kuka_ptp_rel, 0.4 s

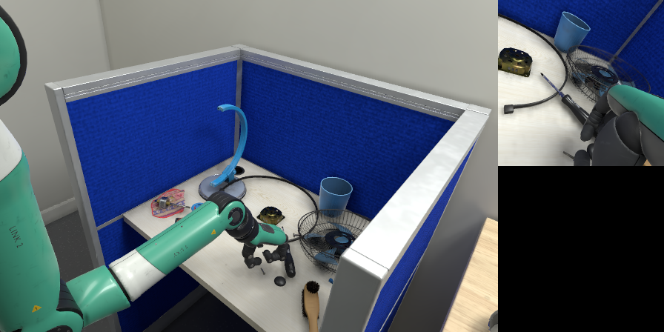R joints -38 -8 108 -13 -66 22, 471 277 40, 0 0 -100, 95 30 0, 6, tips 24 39 134, 27 77 135, 8 54 93. Camera 340 -354 751, 10 84 -53, 100 -8 6

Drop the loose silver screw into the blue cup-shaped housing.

PTP_REL {A1 -0.18, A2 0.16, A3 -5.34, A4 -0.75, A5 5.00, A6 1.58}
GRIP(5.7)
